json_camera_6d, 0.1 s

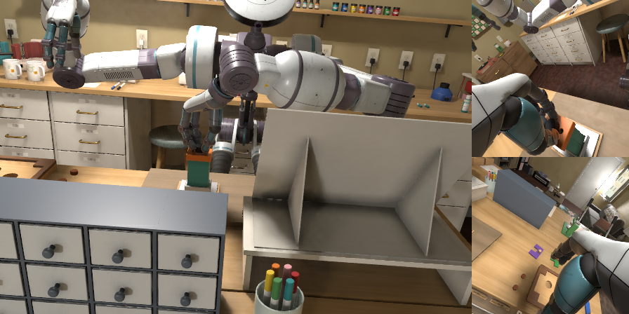R -477 -283 1131, -8 91 40, -3 40 -92, 119, tips 21 -13 152, 30 130 154, 6 130 155. L -92 -33 1048, -9 92 39, 78 31 -54, 14, tips 21 -42 152, 33 -79 154, 8 -74 152. Base. Camera 554, 8 -91 -40
{"right": {"position": [-0.477, -0.283, 1.131], "rotation": [0.996, 0.084, 0.000, -0.034, 0.397, -0.917], "gripper": 0.119, "thumb": [0.021, -0.013, 0.152], "index": [0.030, 0.130, 0.154], "middle": [0.006, 0.130, 0.155]}, "left": {"position": [-0.092, -0.033, 1.048], "rotation": [0.616, -0.257, 0.745, 0.783, 0.309, -0.540], "gripper": 0.014, "thumb": [0.021, -0.042, 0.152], "index": [0.033, -0.079, 0.154], "middle": [0.008, -0.074, 0.152]}, "base": [0.000, 0.000, 0.000]}

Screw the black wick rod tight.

{"right": {"position": [-0.478, -0.283, 1.131], "rotation": [0.997, 0.083, -0.001, -0.033, 0.397, -0.917], "gripper": 0.119, "thumb": [0.021, -0.013, 0.152], "index": [0.030, 0.130, 0.154], "middle": [0.006, 0.130, 0.155]}, "left": {"position": [-0.094, -0.034, 1.049], "rotation": [0.907, -0.097, 0.409, 0.412, 0.392, -0.823], "gripper": 0.000, "thumb": [0.024, -0.064, 0.144], "index": [0.032, -0.066, 0.150], "middle": [0.008, -0.066, 0.149]}, "base": [0.000, 0.000, 0.000]}
